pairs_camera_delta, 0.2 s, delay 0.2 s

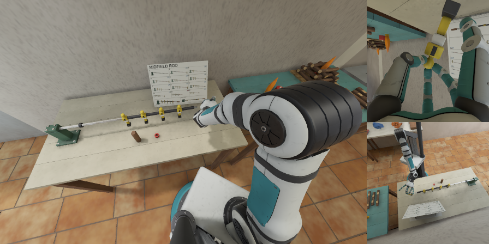R 191 -123 789, 40 -43 81, -41 -88 -26, 16, tips 0 -16 146, 89 -29 145, 9 14 147, -9 12 145, -90 -29 145. Base. Camera 1563, 0 -55 -84

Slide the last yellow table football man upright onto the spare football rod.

position x=-42 y=-2 z=-2 rotation rx=+9.0 ry=+1.8 rz=-28.1 grip=-14 thumb thumb_x=+0 thumb_y=+26 thumb_z=-18 index index_x=+0 index_y=+0 index_z=+0 middle middle_x=-14 middle_y=-25 middle_z=-19 ring ring_x=+13 ring_y=-17 ring_z=-14 little little_x=+1 little_y=+0 little_z=+0 | base forward=+0 left=+0 turn_left=+0.0
